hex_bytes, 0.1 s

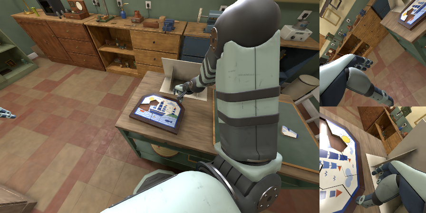R 110 488 443, -2 100 1, -40 -2 92, 42, tips 13 2 104, 13 77 105, 5 36 62, -8 34 55. L -486 291 134, 0 100 1, -15 1 -99, 81, tips 13 10 103, 18 -89 104, 3 -90 105, -11 -90 102. Base. Head -21 53. Camera 565, 0 80 61, 100 0 0

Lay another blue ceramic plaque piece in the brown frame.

6E775E7FF8067F4954769800800800800800800800800800800800800800800800800800800000800800800800800800800800800800800800800800800800800
